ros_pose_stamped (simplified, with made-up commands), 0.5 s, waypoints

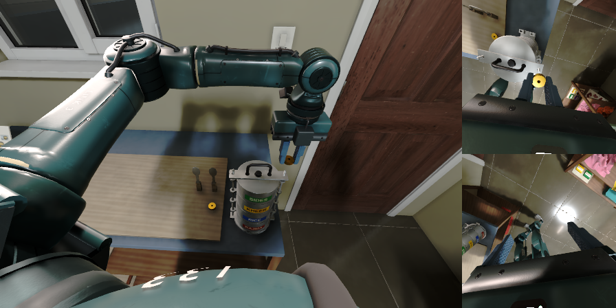R 281 -380 380, 0 1 -100, -48 -88 -1, 110. L 464 28 294, 0 0 -100, 37 -93 0, 23. Base. Head 23 43. Camera 106 32 613, 67 29 -68, 39 -92 0
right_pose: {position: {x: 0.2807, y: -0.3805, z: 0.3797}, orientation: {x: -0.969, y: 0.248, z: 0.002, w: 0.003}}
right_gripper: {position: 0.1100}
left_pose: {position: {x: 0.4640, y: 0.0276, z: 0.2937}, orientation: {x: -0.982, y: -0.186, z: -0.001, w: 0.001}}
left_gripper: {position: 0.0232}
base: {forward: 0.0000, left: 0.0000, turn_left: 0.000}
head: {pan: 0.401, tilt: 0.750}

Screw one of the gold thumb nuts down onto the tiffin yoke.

right_pose: {position: {x: 0.2806, y: -0.3806, z: 0.3797}, orientation: {x: -0.969, y: 0.248, z: 0.002, w: 0.003}}
left_pose: {position: {x: 0.4638, y: 0.0278, z: 0.2794}, orientation: {x: -0.983, y: -0.186, z: -0.002, w: 0.002}}
left_gripper: {position: 0.0003}
head: {pan: 0.398, tilt: 0.749}
